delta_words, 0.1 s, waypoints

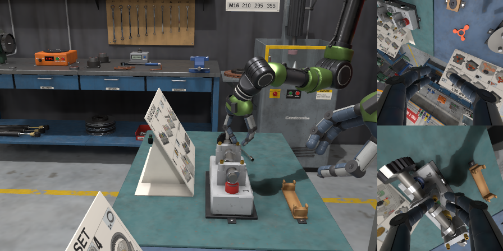R 173 419 1115, 7 100 -6, 85 -9 -51, 20, tips 0 -20 146, 12 17 147, -12 17 146. L 217 228 532, -60 72 36, -4 42 -91, 36, tips 0 27 145, 12 -26 146, -12 -26 146. Base. Camera 585, 0 32 95, 100 -1 0

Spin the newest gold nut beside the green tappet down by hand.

R right 10 down 2 near 3 tipaway 1 cw 34 close 2t500502499i500500500m500500500 L right 1 up 1 away 1 tipaway 0 close 1t500499499i500500500m500500500 B500500500
